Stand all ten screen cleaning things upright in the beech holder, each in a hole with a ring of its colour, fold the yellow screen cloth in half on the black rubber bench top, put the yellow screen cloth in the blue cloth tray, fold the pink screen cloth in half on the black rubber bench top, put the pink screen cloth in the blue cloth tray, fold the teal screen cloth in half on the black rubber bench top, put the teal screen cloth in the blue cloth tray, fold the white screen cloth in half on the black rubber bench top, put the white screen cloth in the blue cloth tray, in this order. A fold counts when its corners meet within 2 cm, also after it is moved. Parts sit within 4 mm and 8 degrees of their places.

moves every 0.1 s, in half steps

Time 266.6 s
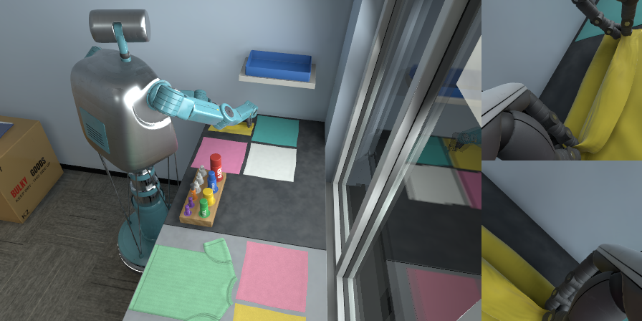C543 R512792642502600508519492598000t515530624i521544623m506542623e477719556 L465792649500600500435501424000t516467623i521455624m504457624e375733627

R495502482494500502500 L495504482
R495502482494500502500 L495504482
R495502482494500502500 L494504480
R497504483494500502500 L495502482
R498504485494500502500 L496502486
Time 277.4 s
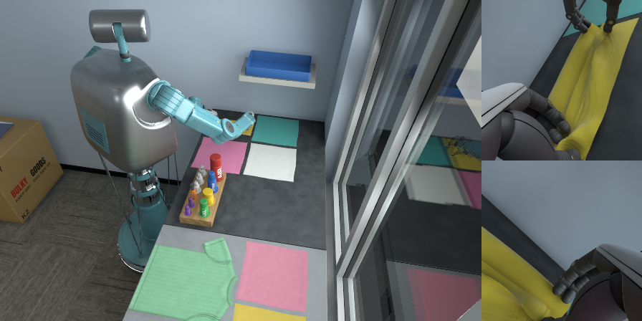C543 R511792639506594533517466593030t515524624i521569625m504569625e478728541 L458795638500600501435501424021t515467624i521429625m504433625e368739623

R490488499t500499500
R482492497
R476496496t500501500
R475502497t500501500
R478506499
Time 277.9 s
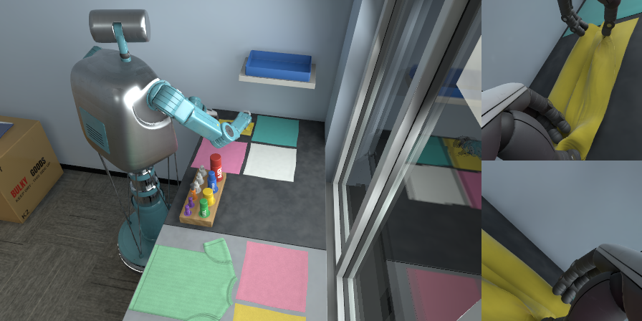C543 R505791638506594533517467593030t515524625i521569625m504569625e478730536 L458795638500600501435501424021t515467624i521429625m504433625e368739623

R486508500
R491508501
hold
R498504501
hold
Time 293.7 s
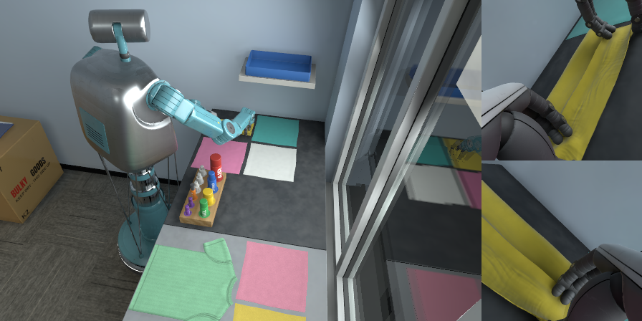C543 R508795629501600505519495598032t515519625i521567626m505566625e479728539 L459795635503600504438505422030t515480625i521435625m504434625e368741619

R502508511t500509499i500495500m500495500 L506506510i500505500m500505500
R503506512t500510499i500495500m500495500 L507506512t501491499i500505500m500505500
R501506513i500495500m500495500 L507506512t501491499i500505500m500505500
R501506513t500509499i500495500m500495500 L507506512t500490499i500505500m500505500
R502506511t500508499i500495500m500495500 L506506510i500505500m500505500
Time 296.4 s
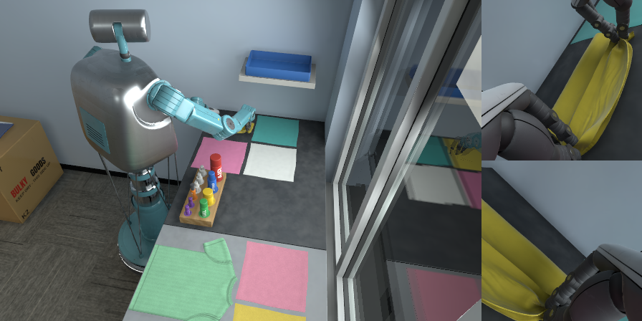C543 R509793634502600506519493598000t515535625i521546624m505545625e479726544 L462793640504600505437506423000t516465626i522451625m503454625e371739621

R500478496503502501500t503531487 L500480500502502499500
R500476496504502500500 L500476500
R500476496 L499478498502500499500
R498478497503502501500 L499480498502500499500
R499484498503502501500 L499484498
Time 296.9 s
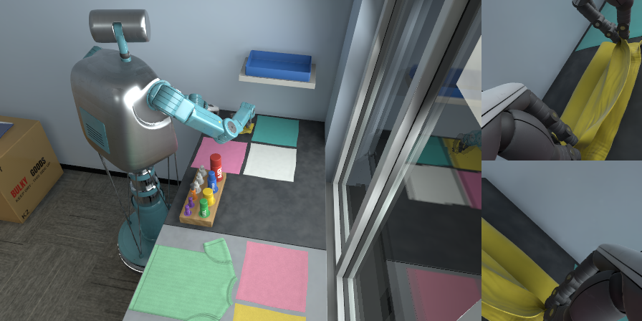C543 R509787633502600509521490597000t515536625i521546624m505546625e481727539 L462787639505600506437508423000t516465626i522451625m503454625e370739622

R499488498i497483491 L500488500502502499500
R500492500 L500492500
R502494499 L500494500
R502496499502502499500
hold
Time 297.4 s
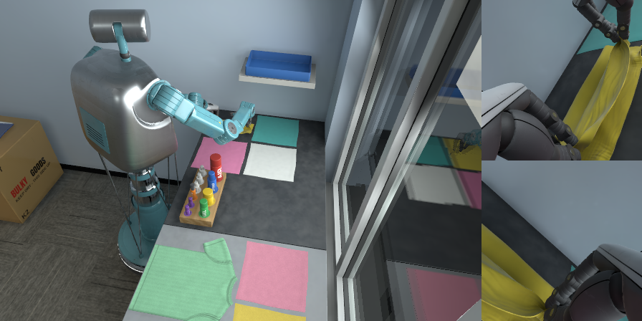C543 R509785633502599510522489597000t515536625i521546624m505546625e481727538 L462785639506600507436509424000t516465626i522451625m503454625e369739622

R500502500500500500500
hold
hold
hold
R499500498 L499502498
R498502497502500499500 L499504498502500499500
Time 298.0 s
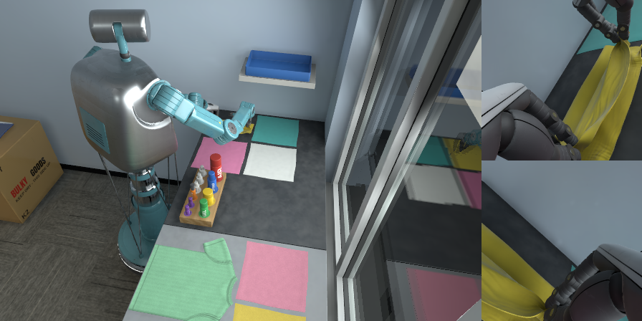C543 R509785633502599510522490597000t515536625i521546624m505546625e481727537 L462785639506600507436509424000t516465626i522451625m503454625e369739622

R498506494504500500500 L497506495504498495500
R499508491506500498500 L493508493506498494500
R496512486508500497500 L492512491507498493500
R495516484511500498500 L491514489509498492500
R495518482512500497500 L490518488511498491500
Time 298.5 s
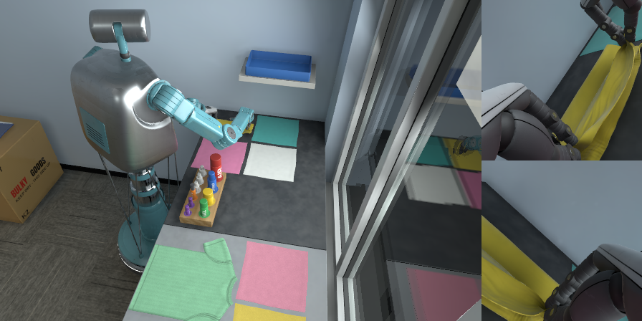C543 R508788630503599516521483596000t515536625i521546624m505546625e480729532 L460788638511599513438517424000t516465626i522451625m503454625e366741620

R497520481514500496500 L489520486511498491500
R498520485514500496500 L491520489511498491500
R498520489512500497500 L492520491509500492500
R499518491511500498500 L493516493507500493500
R498514494508500497500 L494514494506500494500
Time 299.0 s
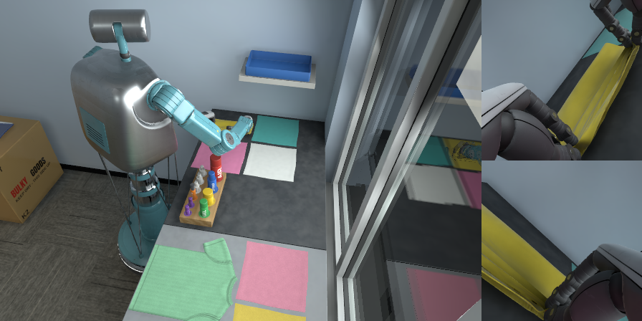C543 R508793627506596528521471593000t515536625i521546624m505546625e478732526 L458793635519596522440529425000t516465626i522451625m503454625e362744616

R501508497506500498500 L496510498505500497500
R500506500 L497508499
L498504501
R500504500
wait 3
L499500503
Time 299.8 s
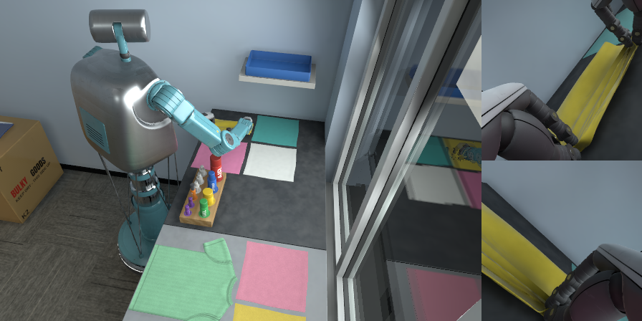C543 R508794627506595530521469593000t515536625i521546624m505546625e478733526 L458794635519595524441531426000t516465626i522451625m503454625e362744616

R501502502 L500500504
R502502503 L502502506
R502502503 L501502509
R502502503
L500502507
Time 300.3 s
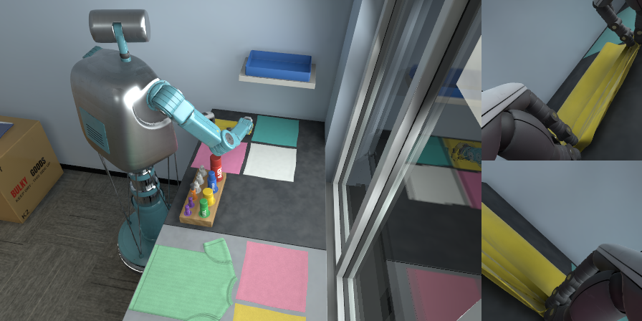C543 R508794627506595530521469593000t515536625i521546624m505546625e478733526 L458794636519595524441531426000t516465626i522451625m503454625e362744616

hold
R501504502
hold
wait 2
R500500500
hold
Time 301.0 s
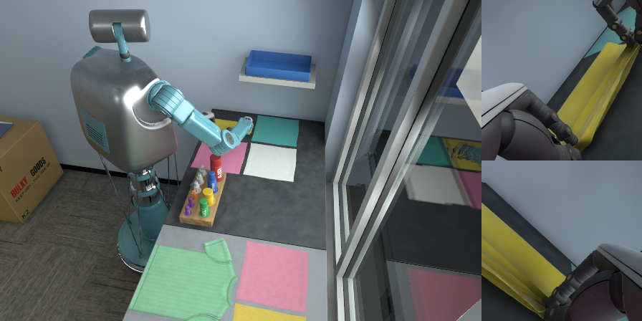C543 R508793627506595530521469593000t515536625i521546624m505546625e478733527 L458794636519595524441531426000t516465626i522451625m503454625e362744616

hold
hold
R500500500
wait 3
Rt503529488i497484492m500492496 Lt503468487i497519491m502507496
Rt502519492i499494496m500500498 Lt502478491i498510495m502500498
Rt501501498i500512502m499514502 Lt500497497i499491501m501488500
Rt500490499i500520501m499519501 Lt499510499i500483500m500479501
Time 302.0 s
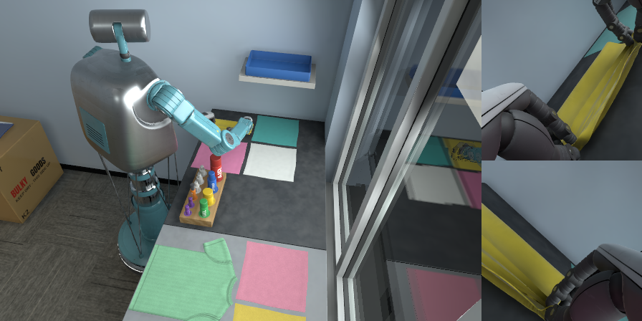C543 R508793627506595530521469593000t515538623i522552625m505553625e478733526 L458794637519595524441531426000t516463624i521447626m504448624e362744616

Rt500487500i499519501m499516500 Lt500512499i500482500m501485500
Rt500487501i499516499m500513499 Li500485499m501486500
Rt500494501i500507500m500507500 Lt500509501i500494500m501494500
Ri500502500 Lt500507501
Rm500501500 Lt500507501
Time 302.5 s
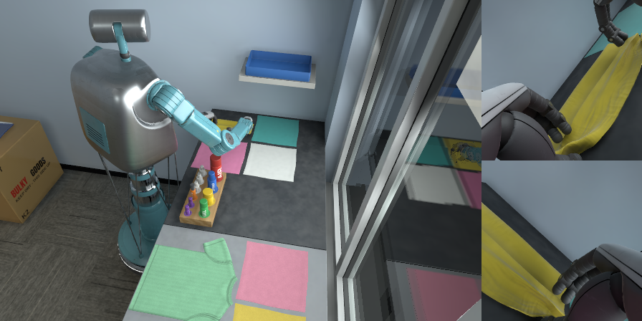C543 R508793627507595530521469593030t515524625i521569625m504569625e478733526 L458794637519595524441531426026t515472624i521431625m504431625e362744616

R500502500t500501500 L498502497t500507501i500501500
R501504497 L497502495
R500504496 L497502495t500507501
R500504496 L497504495
Lt499506501
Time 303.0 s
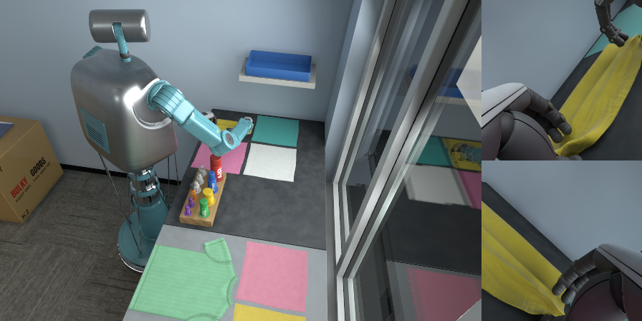C543 R508794627507595530521469593027t516526624i521569625m504569625e478733526 L458794636519595524441531426027t515474624i521432625m504431625e362744616

hold
L499504498500500500500t499506502
Rt499498500 Lt499507502
hold
Rt499497500
Lt500507501
Rt499496500
Rt499496501
R499500498 L499504498
R499496498t499498501i500499500 L499502498
R499492498497502499500t500504499i500496499m500499500 L498496497498498501500
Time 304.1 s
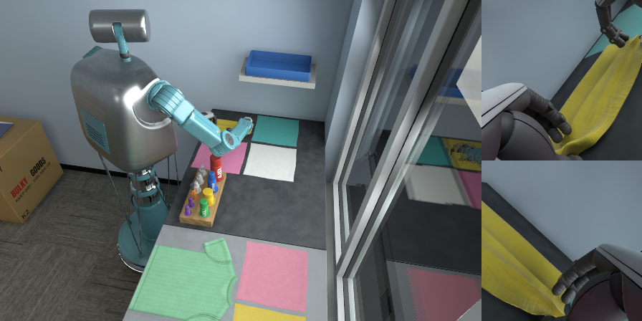C543 R508794626506595530521470593028t515525624i521569625m504569625e478733525 L458793636519595524441531426028t515475625i521432625m504431625e361744616

R500486500496502500500t501500500i500499500m500500501 L498488497497498502500
R499476503496502500500i500501500 L499478498496498505500
R501470502494502502500t500498500 L500472500494496506500t500497499
R503468508492502503500 L503470508492494505500t500495499
R505468518489502502500 L509468518490492506500t500495499
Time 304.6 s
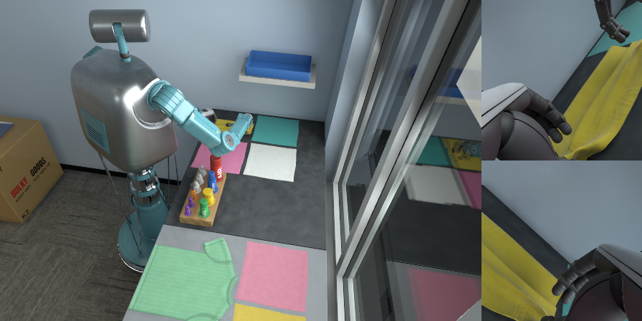C543 R508789626506597525522474594028t515526624i521568625m504569626e478733525 L457789635516597520442526423032t515479625i521432625m504431625e362744617

R505472530488502503500 L513472527491492508500
R507476538488502503500 L517476534491492508500
R507480538488502503500 L516480537491492508500t500499500
R505482535490502504500 L514484534492492505500
R504484528492502503500 L512486526493494504500
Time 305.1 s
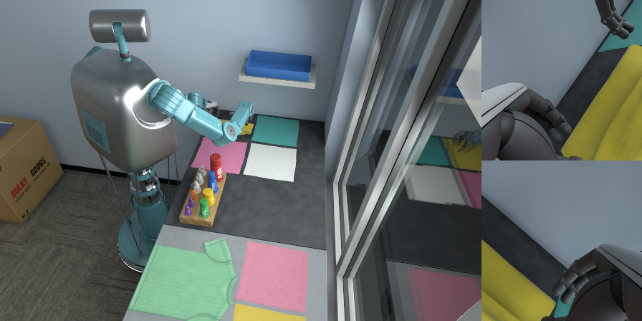C543 R509782635504599514525485596028t515525624i521569625m504569626e480728537 L461782644508599512447514417028t515475625i521432625m504431625e370740620

R505488523494500502500 L509488522495494503500
R503492517496500500500 L507492515497496502500
R502494511 L505496511498498501500
R500498504498500501500
hold
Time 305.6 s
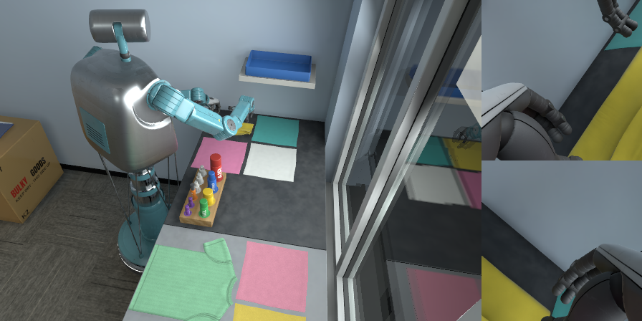C543 R510780639503599511525489596028t515525624i521569625m504569626e480725543 L462780648506599509449511415028t515475625i521432625m504431625e373738621

R500500500 L500500500
hold
hold
R501502502 L501500502498498501500
R502502506 L502502506
R501504513497500499500 L504502514498498501500e510490515
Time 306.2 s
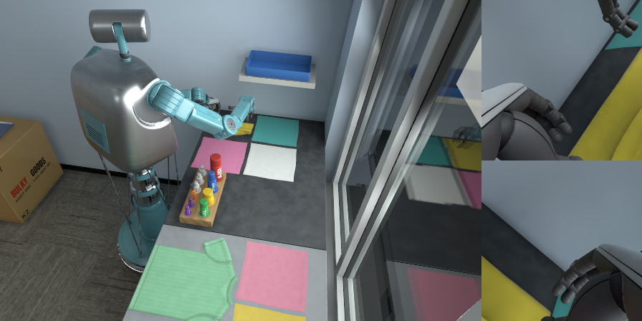C543 R510780639503599510525489596028t515525624i521569625m504569626e480725544 L462780648505600508450510414028t515475625i521432625m504431625e373737621

R502504518496498500500 L506502520497496502500e512484523
R505506523494496502500 L507502526495494503500e518478524
R506506525494496502500 L509504530493494504500e519478519
R504504526494498502500 L508504528495494503500e520480516
R504504521497498502500 L507504522497494502500e516482514
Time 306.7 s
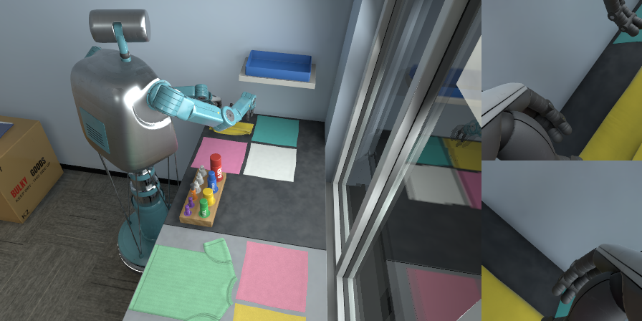C543 R511781645501600505523495597028t515525624i521569625m504569626e478720554 L464781655502600504454505412028t515475625i521432625m504431625e377732627

R502502515497498502500 L505502516497496502500e511486514
R502502506 L504502510e507490512
R501502502 Le502494506
hold
hold
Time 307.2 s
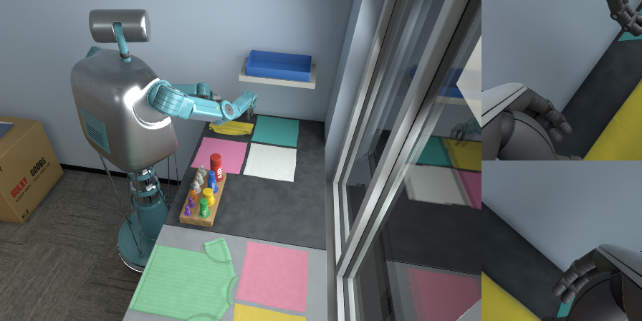C543 R511782647501600504522496597028t515525624i521569625m504569626e477717559 L464782657501600503455503411028t515475625i521432625m504431625e379730629

hold
R500502500
R500512500e496518500 L500512500e501524478
R498530501e492544503 L500528500e504552457
R500544500e493562500 L499544498e506568449
R503540501e496564498 L501540502e508566452
